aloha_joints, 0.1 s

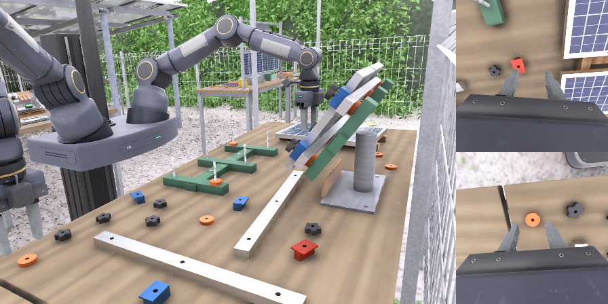R joints 57 35 16 91 -34 45 -24, 372 -540 51, 0 0 -100, -1 100 0, 48. L joints 9 61 2 47 -23 71 -15, 649 301 102, 0 0 -100, 26 97 0, 48. Torso joints 579. Base. Camera 990 -816 362, -49 82 -29, 86 50 -5
[0.152, 1.062, 0.039, 0.820, -0.406, 1.236, -0.262, 0.44, 1.003, 0.612, 0.285, 1.581, -0.588, 0.791, -0.417, 0.44, 0.579, 0.000, 0.000, 0.000]

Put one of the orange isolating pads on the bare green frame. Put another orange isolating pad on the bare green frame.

[0.152, 1.062, 0.039, 0.819, -0.406, 1.236, -0.262, 0.44, 1.000, 0.630, 0.276, 1.582, -0.597, 0.772, -0.410, 0.44, 0.579, 0.000, 0.000, 0.000]
